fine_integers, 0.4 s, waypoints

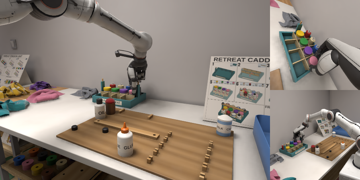R 837 -195 77, 0 0 -100, 84 54 0, 26, tips 22 34 176, 21 97 178, 9 64 90, -14 60 80, -31 60 72. Base. Camera -17 -573 298, 89 38 -23, 39 -92 -1
83689,-19506,7740,-15010,-27550,-49,2569,2167,3369,17641,2105,9738,17817,933,6399,8970,-1418,6005,7953,-3135,5950,7215,0,0,0

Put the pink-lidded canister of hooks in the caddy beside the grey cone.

83737,-19481,8235,-15005,-27545,-43,3133,2160,2887,17642,2104,10332,17814,934,6353,9270,-1427,6021,8141,-3056,5850,7410,-9,-20,0
